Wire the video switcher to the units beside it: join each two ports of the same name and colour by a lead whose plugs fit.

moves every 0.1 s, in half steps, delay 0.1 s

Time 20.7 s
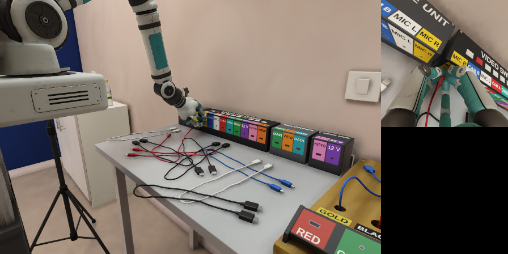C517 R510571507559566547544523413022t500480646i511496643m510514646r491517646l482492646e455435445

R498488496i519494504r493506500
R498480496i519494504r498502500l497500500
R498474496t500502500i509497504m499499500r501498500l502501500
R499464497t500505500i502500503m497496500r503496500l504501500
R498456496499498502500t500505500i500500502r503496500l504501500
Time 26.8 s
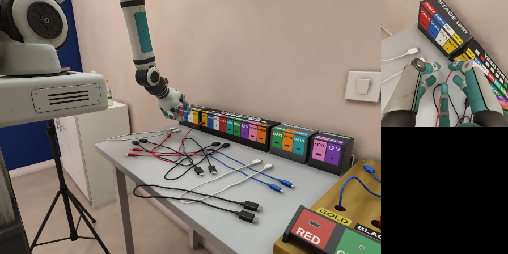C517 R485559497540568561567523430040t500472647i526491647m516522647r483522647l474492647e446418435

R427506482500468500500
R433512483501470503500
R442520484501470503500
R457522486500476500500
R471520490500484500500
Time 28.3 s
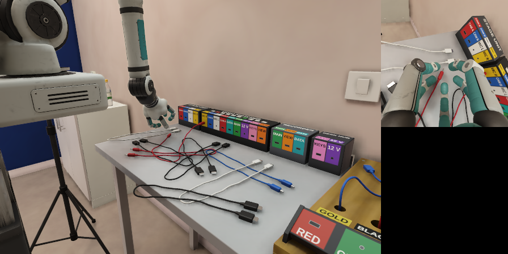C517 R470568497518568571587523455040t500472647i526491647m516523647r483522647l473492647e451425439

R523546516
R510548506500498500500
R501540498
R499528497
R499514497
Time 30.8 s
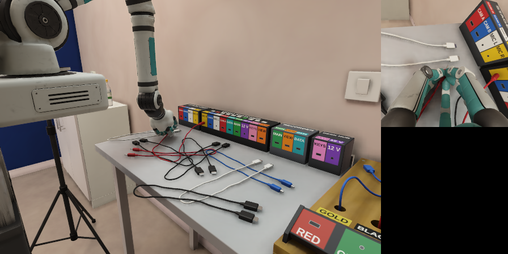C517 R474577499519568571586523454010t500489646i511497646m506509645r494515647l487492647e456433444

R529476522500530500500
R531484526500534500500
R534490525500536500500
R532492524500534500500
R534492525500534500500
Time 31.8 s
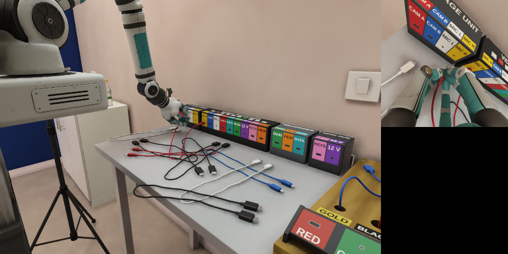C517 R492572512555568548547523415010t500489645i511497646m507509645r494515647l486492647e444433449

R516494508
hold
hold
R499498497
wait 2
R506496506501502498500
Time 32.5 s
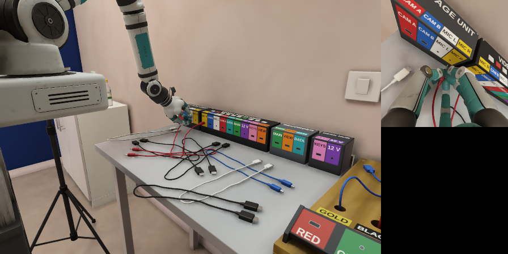C517 R494571514556568548546523414010t500489645i511497646m507509645r494515647l486492647e445434449

R512496512501504498500
R512496512501504498500
R510496506
R507494504
R505494503
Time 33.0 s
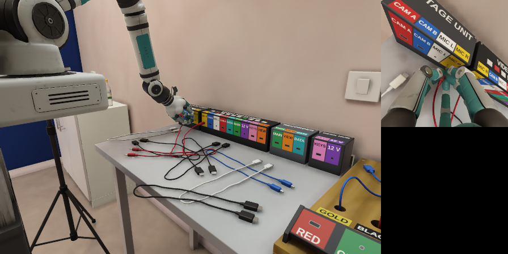C517 R497571517558567547544523413010t500489645i511497646m507509645r494515647l486492647e445435450

R506498501
R506502501
R506502501
R505498503
R505496503
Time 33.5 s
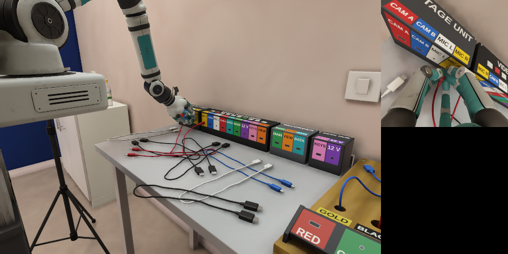C517 R498571517557567547544523413010t500489645i511497646m506509645r493515647l486492647e446436450

hold
hold
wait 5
R504496500
hold
hold
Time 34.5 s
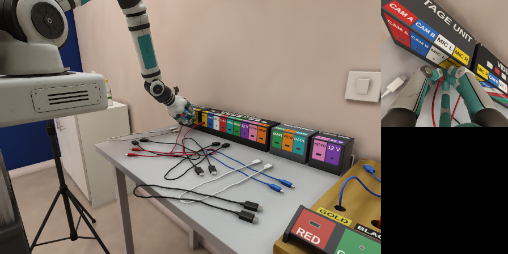C517 R498571517557567546544523413010t500489645i511497646m506509645r493515647l486492647e446436450

R505496503
R509496505
R510496506
R510498506
R510496506
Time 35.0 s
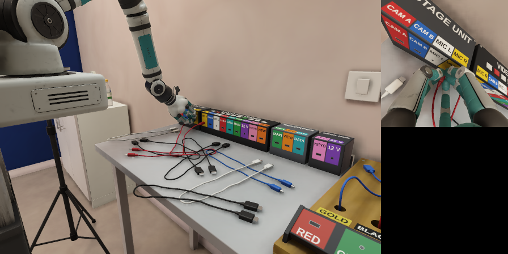C517 R499571519557567547544523413010t500489645i511497646m506510645r493515647l486492647e446436450

R509498505
R509498505
R507498504
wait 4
R505498503t500500499i499500499m500499499r501494498l504504498
R504498500t500494501i505498500m504504500r497499499l498502499
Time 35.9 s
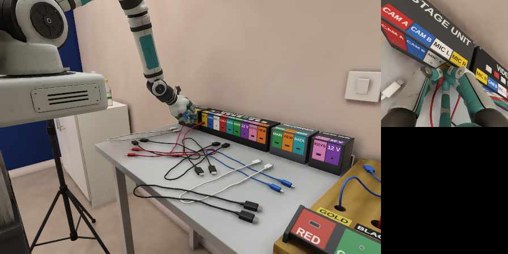C517 R500571519557567546544523413010t500489645i510497646m506510645r493515647l486492647e447436450

R503498499t500486501i513495501m508510501r492505499l491500500
Rt500486501i516495501m510512501r491507499l488499500
R498494499t500489500i520494503r491507500l488499500
R498488499t500495500i522493505m504506501r494506501
R499480497i523493506r498502501l497500500
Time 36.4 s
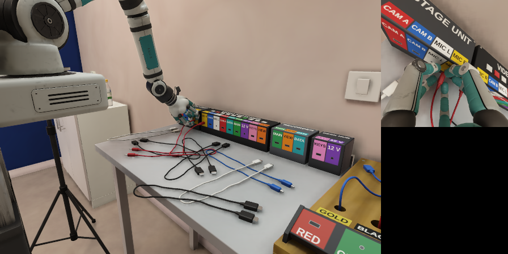C517 R499571519558567547544523413039t500473646i515495642m516521646r483522646l473491646e447436450

R499474497t500501500i513496506m499499500r501499500l501500500
R499464497t500504500i504498504m497496500r503496500l504501500
R498456496499498502500r503496500
R488456488t500504500i499500502m498496500r503496500l504501500
R476464478t500503500l504501500
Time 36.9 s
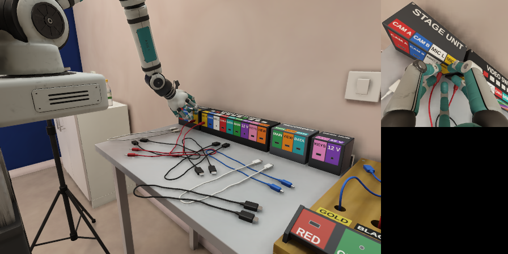C517 R499563518557567547545523413032t500476646i523492646m514519647r485520647l476492646e445431447

R469476474499498502500i496501499m498497499r502497499l503501499
R472488474t500506497i490503495m494492495r506492495l509503496
R484496483t500500501i499500500m499500500r501500500l501501500
Rt500502499i497501499m498498499r502498499l503501499
Rt500504499i495502498m497496498r503496498l505502498
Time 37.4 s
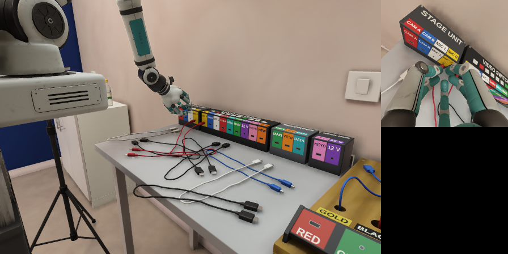C517 R493559513556568547545523414022t500480646i518494645m510515645r489515645l481494645e442424443

Rt500499501i503499502m502503502r498502502l498499502
R499500497
R503510499
R505520503
R509526505t500499500i501500500
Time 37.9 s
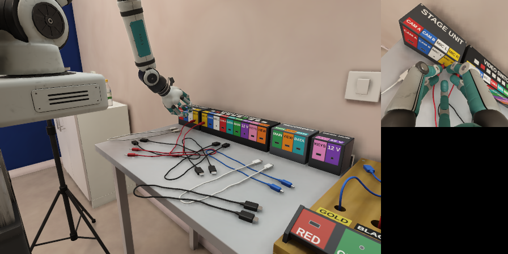C517 R493562514556568547545522414026t500479647i520493647m512517647r488517647l480493647e442426445

R509528505
R508530502
R508528502
R504526500
R501522498t500502500i498501500m499498500r501498500l502501500
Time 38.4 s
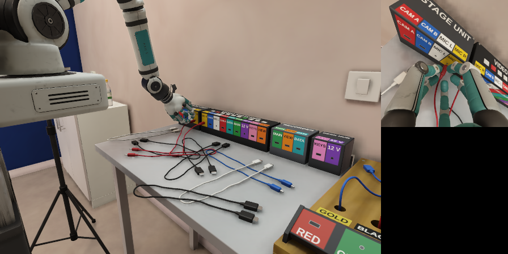C517 R495569515556568547545522414027t500478647i520493647m512517647r487517647l480493647e445432448

R501512498t500505500i495502500m497495500r504495500l505502500
R503504499t500509500i492503500m495493500l509503500
R504498500t500505500i495502500m497495500r504495500l506502500
R504496500t500505499i494502499m496495499r501499499l506502499
R505494503i495501498m497496498r503495497l505502497
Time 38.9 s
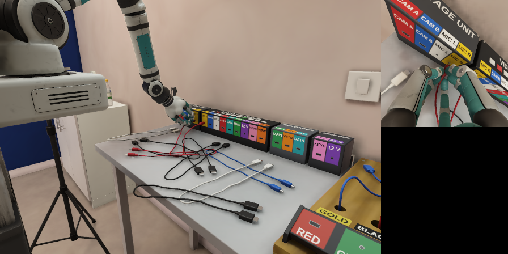C517 R496572516556568547545522414014t500486647i514496647m508511647r491514648l486495648e446435450

R507494504t500508496i489503494m493491494r508488493l513504493
R509492505t500513492i482506488m489485488r513481487l520507487
R512490507t500514491i481506486m489483486r514479485l522508485
R519492511t500512493i483506488m490485488r512481486l520508486
R523494516t500507496i489503493m495490493r507487492l514506491
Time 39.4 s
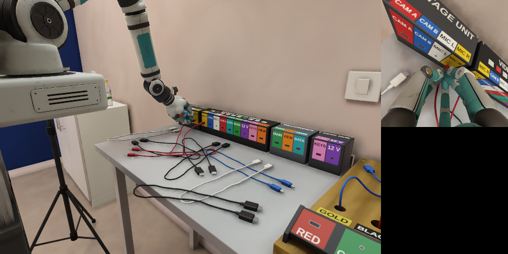C517 R497571516555569546545522414003t500491644i508498644m503507644r495510645l489495646e446435450

R522496518t500503498i494501496m498494496r504491495l510505494
R517496518m498494497
R517500518t500501499i496501498m500496499r502494497l507503496
R517502518t500502499i496501498
R517500518
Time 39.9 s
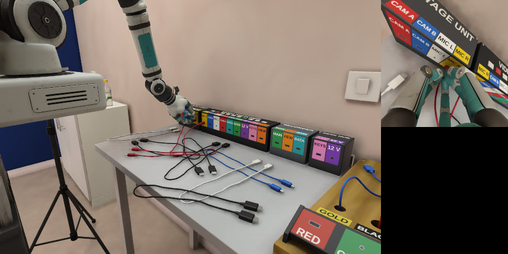C517 R498571517555570546545522413005t500490645i510497645m502508644r494511645l488495646e447435450

R518498516
hold
R518498516r504493497
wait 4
R509498508
R502498501t500498500i500499499m504501500r501497498l504502497
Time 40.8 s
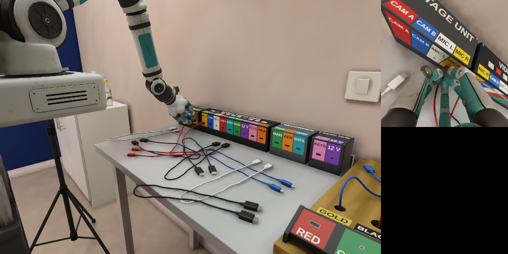C517 R498571517555570546545522413005t500490645i510497645m502508644r493511646l487495646e447435450

R500498500t500492501i507497501m508507502r497503500l496499499
R498496499t500489502i511496502m510510503r494507501l491498501
R491490492m508509502r493507501l491498501
R481482481t500495501r494507501
R477462479r497503500
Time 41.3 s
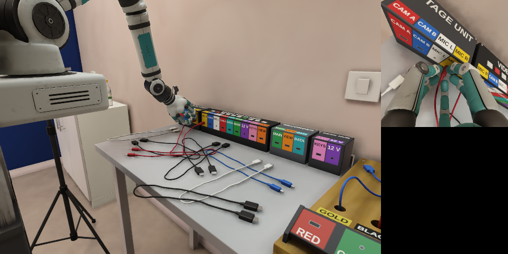C517 R496570516556568547545522414027t500478647i520493647m512517646r487518646l479493647e445433449

R483446482r499501500l499500500
R488448486r501499500
R493462489
R495480492
hold
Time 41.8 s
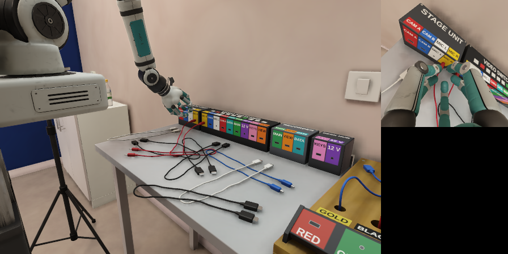C517 R493559513556568547545523414029t500478647i521493647m513518646r487518646l478493647e442425444

hold
hold
R508498479500498500500t500497500i503499500m502503500r498502500l498499500
R519498458500496500500t500493500i506498500m504505500r496505500l494498500
R530496431502496501500t500490500i509497500m506508500r494508500l491497500
R537498415502494501500t500489500i511497500m507509500r493509500l490497500
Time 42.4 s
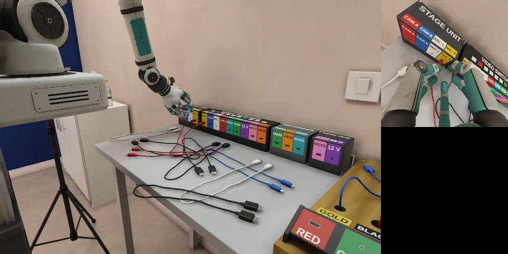C517 R495559507555568548547522415036t500473647i525492647m515521646r485521646l475492647e445422440

R542498404500494500500
R545500399500494500500
R546500397500492500500i502499500
R545500399500492500500
R541508405500494500500
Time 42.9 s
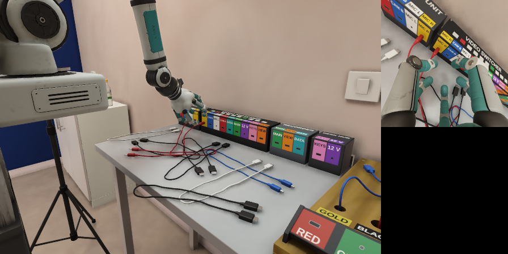C517 R507559482551568552552523418056t500464647i534489647m521529646r479529646l467489647e458418427

R535516418500494500500
R526522441
R517520461500498500500
R507512481
R502504492
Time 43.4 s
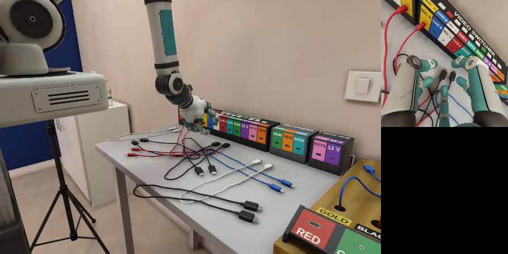C517 R514564466549568554555523420056t500464647i534489647m521529646r479529646l467489647e468421420

hold
hold
R514502504
R531508507498502499500
R540522510
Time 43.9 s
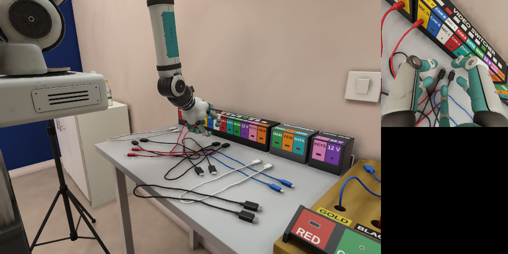C517 R517565467550569553555522420056t500464647i534489647m521529646r479529646l467489647e469423420

R542534511501502498500
R531546507501502498500
R513550501
R502542497
R499528497
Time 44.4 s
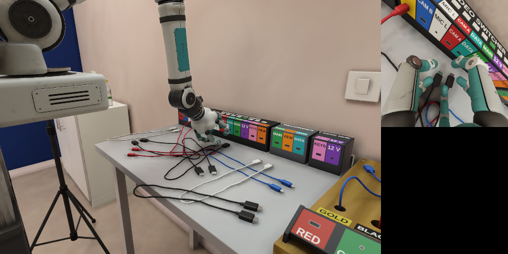C517 R524576469551568553554522419056t500464647i534489647m521529646r479529646l467489647e476432424

R499514497
Rt500502500i498501500m499499500r501499500l502501500
R498502496t500506500i494502500m497496500r503497500l505502500
R496504495t500509500i491503500m495494500r505494500l508503500
R496506495t500511500i489503500m494492500r506492500l510503500
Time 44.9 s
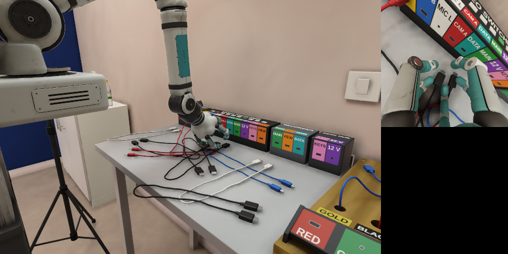C517 R523580468551568553554522419048t500469647i529491647m519526646r481526646l470491647e478436425

R497504493t500511499i489503499m493491500r507491500l511503499
R497502493t500511499i489504499m493490500r499501500l499500499
R496502495t500505500i494502500m494492500
Rt500504501i495502500m497496500
Rt500500499i498501499m499498499r500496500l503503500
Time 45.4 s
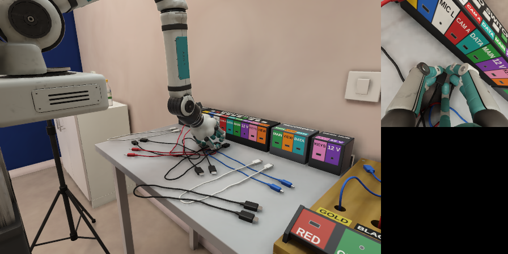C517 R523580468551568553554522419027t500482647i517495647m510515647r485524646l475490646e478437425

Rt500504497i494502496m497495496r504491498l508504498
Rt500507496i490503494m494492494r506487496l512506496
Rl511506495
Rr503490496
Ri497501499m499497499
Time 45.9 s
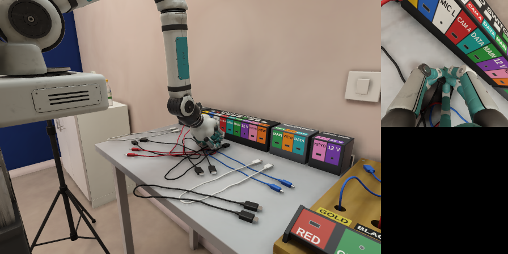C517 R523581468551568553554522419014t500488644i509497643m505509642r491520645l482489645e478437426

R499492497
R499476497t500501500i498501499m500498500r500492497l504507498
R498456499t500497502i503499502m503502502r497496500l499505500
R491432504t500497501
R482416510500502500500i502500501r498496499l500505499
